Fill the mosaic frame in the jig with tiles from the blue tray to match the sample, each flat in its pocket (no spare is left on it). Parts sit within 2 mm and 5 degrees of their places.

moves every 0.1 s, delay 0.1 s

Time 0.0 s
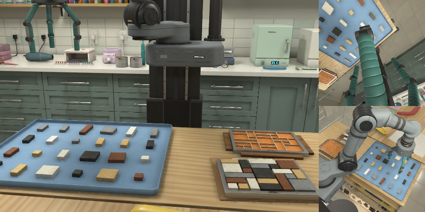C518 R422531491501600500401501512128e466439524

hold
B500495500
B500482500
B500466500
B500454500
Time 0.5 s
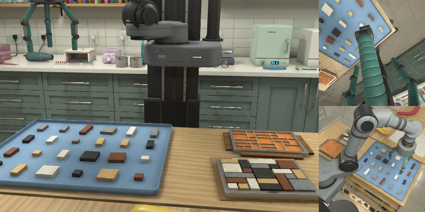C518 R418530491500600500401500512128e463439525

B500450500
B500454500
B500466500
B500483500
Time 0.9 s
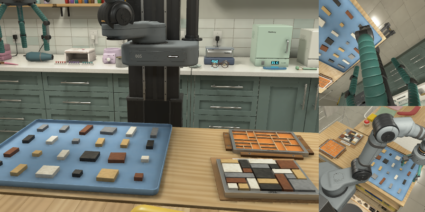C518 R394531494501600500401501512128e440439528

hold
hold
hold
hold
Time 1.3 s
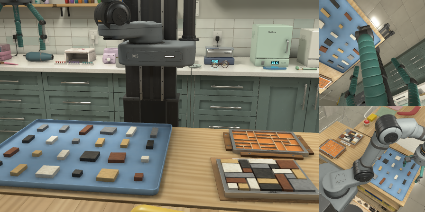C518 R395531494501600500401501512128e439439528

hold
hold
hold
hold
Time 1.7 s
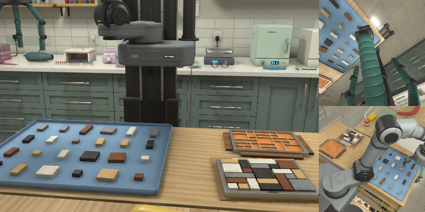C518 R395531494501600500401501512128e439439528

hold
R500508498500500500460
R501517495500500501460
R501528491500499501460
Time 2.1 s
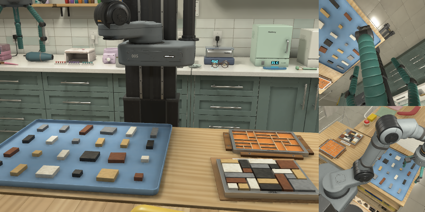C518 R395533494501600500401501512126e439439527

R501536488500499500460
R501544486500499500460
R501548485500499500460
R502550484499499501460
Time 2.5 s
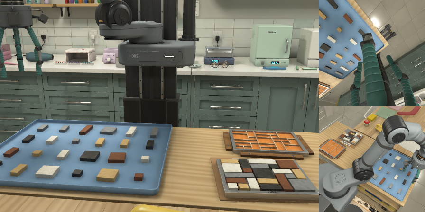C518 R395550489501600501401501511093e434443520

R502551484499499501460
R502551484499499501466
R502550485
R501546488499499500500
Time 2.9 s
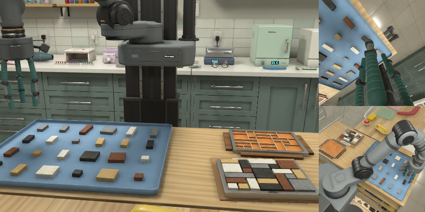C518 R396572482500600501400500509057e426452509

R501539491
R500530494499499501500
R500521496499499501500
R500512498
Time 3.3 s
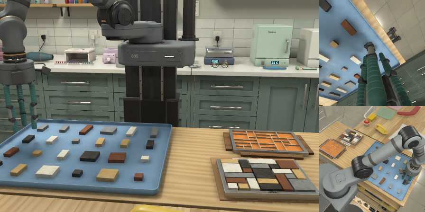C518 R396588479500600501400500508046e420463500

R500506499
R500503500
hold
hold
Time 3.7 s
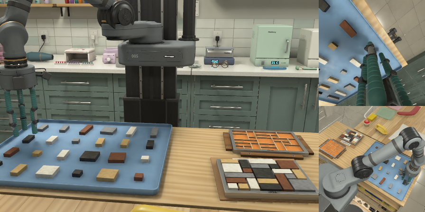C518 R396590478500600500400500508046e418466499

hold
R500504500
R500508501
R500510501
R500509500
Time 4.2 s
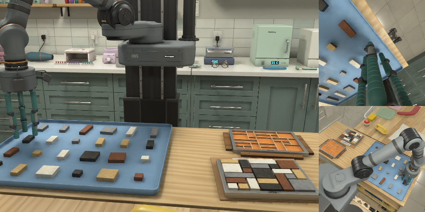C518 R396593479500600500400500508046e417468498

R500506499
R501504500
hold
hold
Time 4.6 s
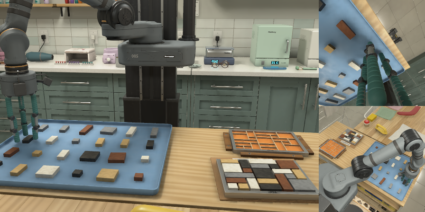C518 R397595479500600500400500508046e417469498

hold
R500500500500500500460
R500500500500500500460
R500500500500500500460
R500500500500500500460
R500500500500500500465
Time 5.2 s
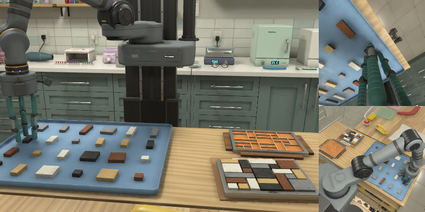C518 R397595479500600500400500508035e417469498

hold
hold
hold
hold
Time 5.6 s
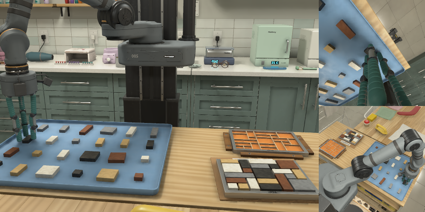C518 R397595479500600500400500508031e417469498

hold
R500491500
R502482500
R513476501
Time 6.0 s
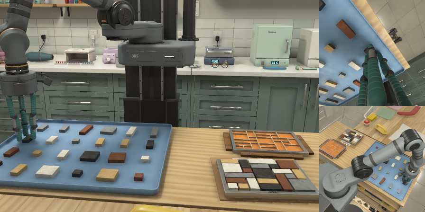C518 R396594479500600500400500508031e417468498

R526475501
R540480501
R550489501
R555496501
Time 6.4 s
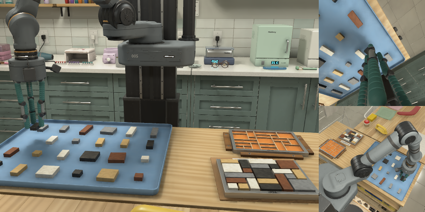C518 R410583479499600499400499508031e430456499

R556499502
R556500502
R556500502500501499500
R556500502
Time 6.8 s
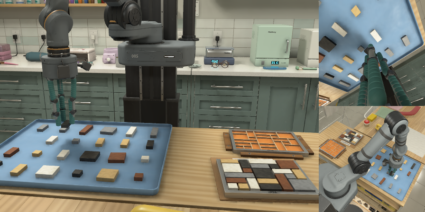C518 R431583480499600500400499508031e442453495

R555500502
R545500501
R533500501e530498494
R528500501e529500498
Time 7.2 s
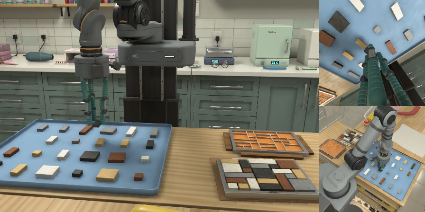C518 R453583481500600499400500509031e457451490

R530500501
R541500502
R552500502
R557500502500501500500
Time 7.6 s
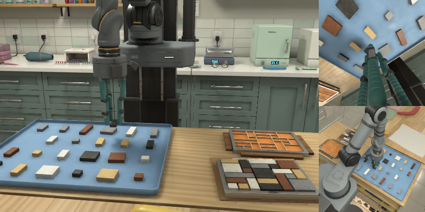C518 R468583482500600500400500509031e471451490

R556500502
R556500502
R556499502e559503519
R556498501501500500500e559504527
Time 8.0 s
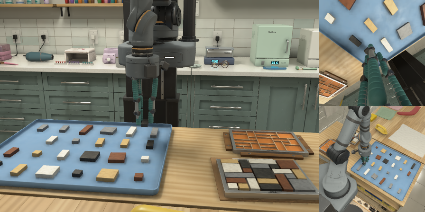C518 R492583483500600499401500510031e494451492

R558498503e555505526
R557500503e550505521
R556500501e545503515
R556500501
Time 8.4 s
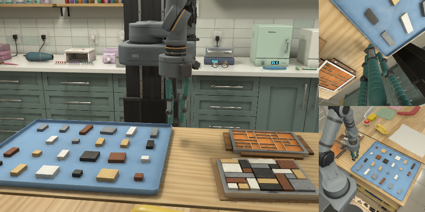C518 R516583484499600500401499510031e518453502

R557500502499500499500
R557500503
R557500502
R557500501
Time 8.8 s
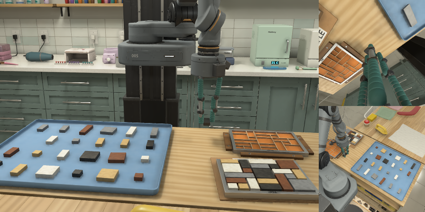C518 R544583485499600500401499510031e540455508

R555501501500501499500
R551503502
R544506502
R533510501
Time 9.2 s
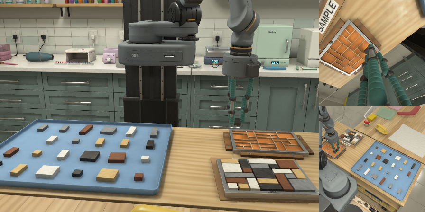C518 R564583486499600500401499512031e551459512

R522512500
R511511500
R503509500
R500506500
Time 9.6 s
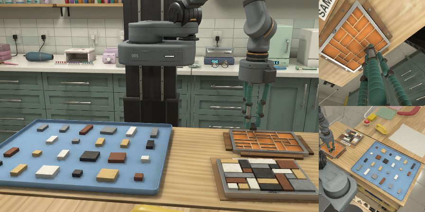C518 R575588486499600500401499511031e558464511

R499504500
hold
hold
R500500500
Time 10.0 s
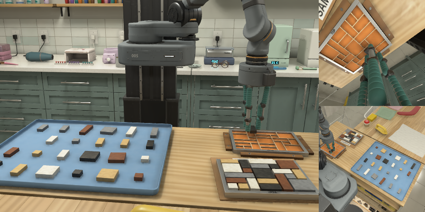C518 R575590486500600500401500511031e558465511

R499502502
R498505504500501500500
R499506504
R500506502
R500506500
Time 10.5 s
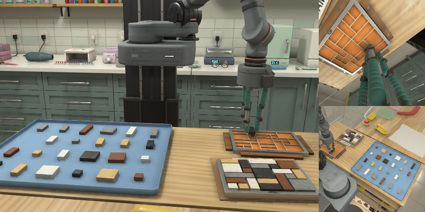C518 R574592488500600500401500512031e558466511

R500506500
R500504500
hold
hold
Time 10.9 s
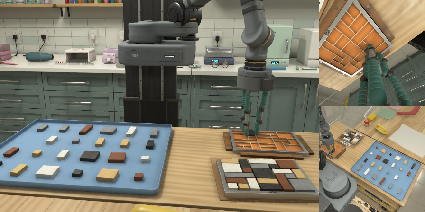C518 R574594488500600500401500512031e559468510

R500500500500500500510
R500500500500500500508
hold
hold
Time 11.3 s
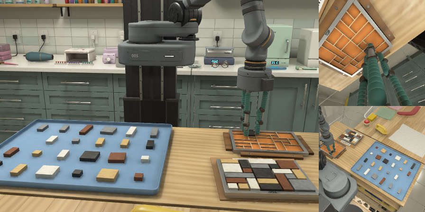C518 R574594488500600500401500512039e559468510

R500499500
R500492500
R497483500
R486477498
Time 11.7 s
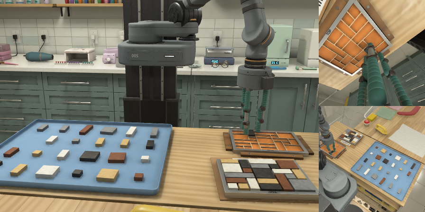C518 R574592488500600500401500512039e559467510

R473477495500500500506
R459483492
R450491491
R445497490
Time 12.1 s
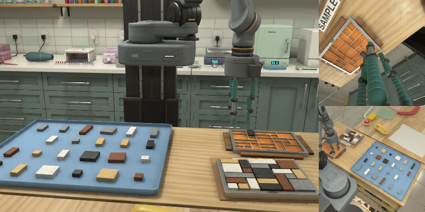C518 R561583485500600499401500512045e550458511

R445499490501499501500e465495487
R445500491
R445500492
R445500490
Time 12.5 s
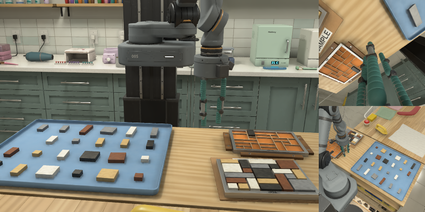C518 R537583481500600500401500511045e534455505

R445500490
R446500491
R446500491
R445500490
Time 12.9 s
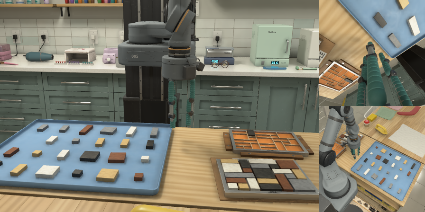C518 R510583476500600500401500511045e512454497

R444500490500499501500
R445501491
R447502491e463505494
R453506493e467509494
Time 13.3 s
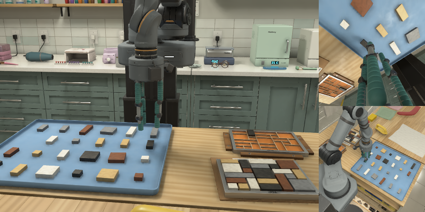C518 R490583472500600500400500510045e499454494

R460509494
R473513495
R485514496
R494511499
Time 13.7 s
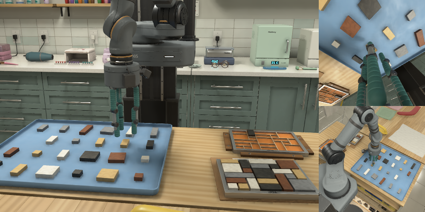C518 R475588470500600500401500510045e486459490

R499506500
hold
hold
hold
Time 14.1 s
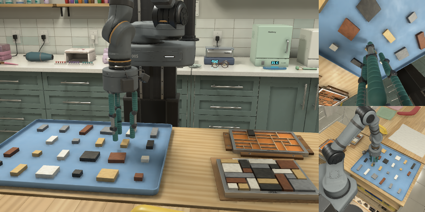C518 R474590469500600500401500510045e484461489

R500504502
R500509503
R500510503
R500509501
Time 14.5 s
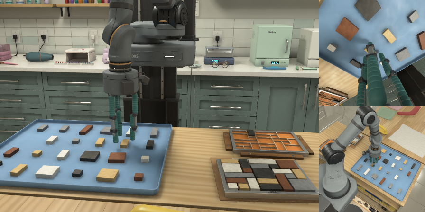C518 R474592470500600500401500510045e483463488

R500507500
R500504500
hold
hold
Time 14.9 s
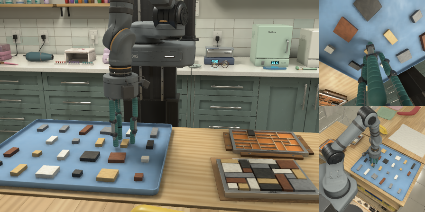C518 R474595470500600500401500510045e483465487

hold
R500500500500500499460
R500500500500500499460
R500500500500500500460
R500500500500500500460
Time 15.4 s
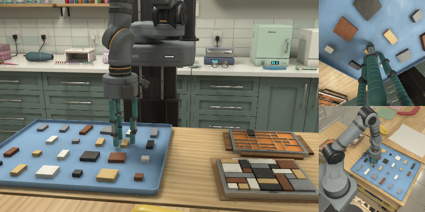C518 R474595470500600500401500510041e482465486

hold
hold
hold
hold
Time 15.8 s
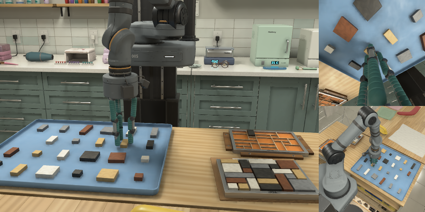C518 R474595470500600500401500510031e482465486

hold
hold
R500492500
R503483500
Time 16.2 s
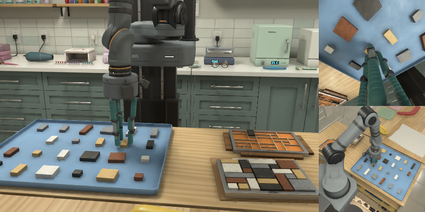C518 R474595470500600500401500510031e482465486

R513476500
R525475500
R540481501
R551489500
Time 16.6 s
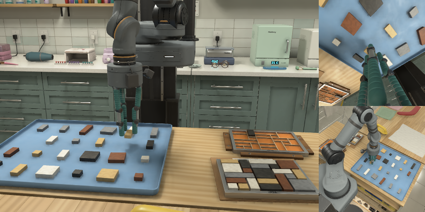C518 R481585470500600499401500510031e493456492

R556495500
R556498500
R556500500
R555500500
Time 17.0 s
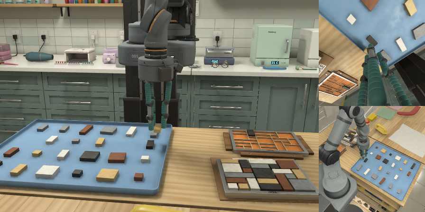C518 R502583471500600500401500510031e507455494

R555500500500501500500
R555500500
R555500500
R555500501
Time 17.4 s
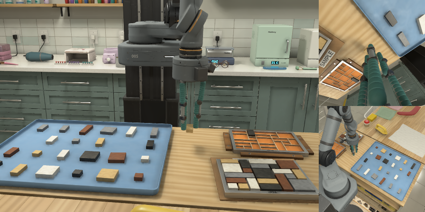C518 R526583471499600501401499511031e524456497

R555500500
R556500500499500499500
R556500500
R556500500e533513511
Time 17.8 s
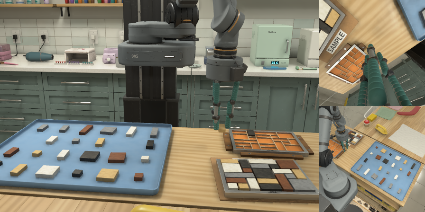C518 R553583471499600500401499511031e544460502

R554500500
R555500501
R555500500
R554501500
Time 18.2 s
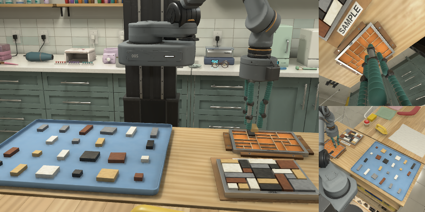C518 R574583472499600500401499511031e554465505

R550503500500501498500
R545506500
R533509499
R522511499499500499500
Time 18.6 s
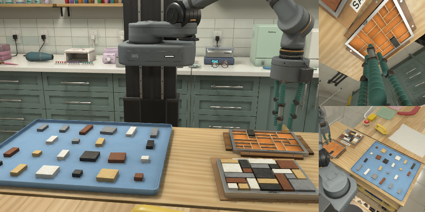C518 R596584472499600501401499512031e566474506

R511511499
R504510500
R501507500
R500504499
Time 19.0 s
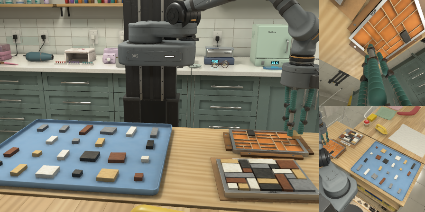C518 R602589472500600500401500512031e570480506

hold
hold
hold
R500503501
R500505501
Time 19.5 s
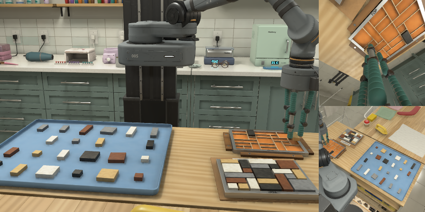C518 R602590472500600500401500512031e570480506

R500506500
R500506500
R500506500
R500506500
